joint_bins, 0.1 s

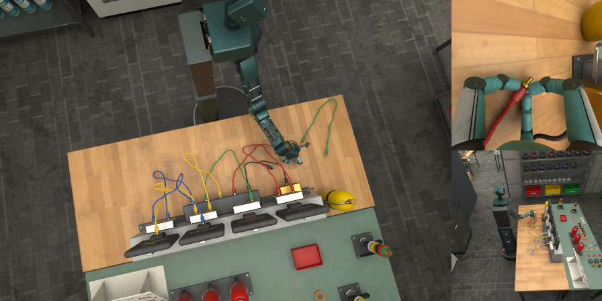R joints 74 28 74 36 -96 42, 309 -506 11, 28 -53 -80, -58 -76 30, 16, tips 0 -20 137, 10 6 132, -16 9 137. Torso joints 623. Base. Camera -122 -563 1482, 3 14 -99, 98 -22 0

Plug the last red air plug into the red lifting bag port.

128 127 128 128 128 128 44 128 126 128 133 130 130 126 130 128 128 128 128 128
